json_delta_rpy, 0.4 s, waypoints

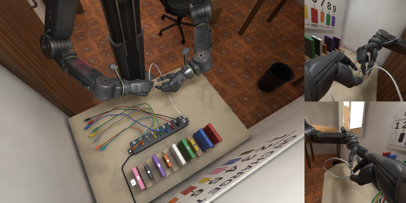R 360 -136 162, -26 63 -73, 73 62 28, 0, tips 12 33 104, 13 52 106, 5 38 53, -8 36 47, -18 35 43. L 386 -107 164, -63 -57 -53, -64 77 -7, 12, tips 13 -22 105, 12 -56 105, 5 -36 62, -8 -34 56, -18 -33 50. Base. Camera 671 -340 759, -35 25 -90, 57 82 1

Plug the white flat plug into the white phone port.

{"right": {"position": {"x": -0.3, "y": 0.3, "z": 0.7}, "rotation": {"roll": 0.7, "pitch": -0.1, "yaw": 0.3}, "thumb": {"thumb_x": 3.5, "thumb_y": 9.9, "thumb_z": -3.9}, "index": {"index_x": 1.2, "index_y": -10.0, "index_z": -3.0}, "middle": {"middle_x": 0.0, "middle_y": 0.1, "middle_z": 0.0}, "ring": {"ring_x": -0.1, "ring_y": -0.7, "ring_z": -0.3}, "little": {"little_x": 0.5, "little_y": -0.8, "little_z": 0.8}}, "left": {"position": {"x": -6.2, "y": -5.5, "z": -5.2}, "rotation": {"roll": 0.0, "pitch": -0.1, "yaw": -0.1}, "thumb": {"thumb_x": 0.1, "thumb_y": 0.1, "thumb_z": 0.0}, "index": {"index_x": -0.4, "index_y": -0.4, "index_z": 0.3}, "middle": {"middle_x": -0.1, "middle_y": 0.0, "middle_z": 0.1}, "ring": {"ring_x": -0.1, "ring_y": -0.8, "ring_z": -0.4}, "little": {"little_x": 0.3, "little_y": -0.1, "little_z": -0.3}}}
